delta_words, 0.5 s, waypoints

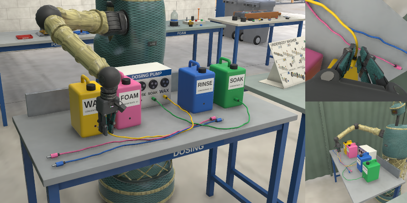R -185 640 1367, -10 99 11, -75 -1 -67, 16. Base. Camera 719, 0 35 94, 100 -1 0

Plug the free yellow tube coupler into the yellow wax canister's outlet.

R left 15 down 18 away 21 cw 13 close 16 B500500500
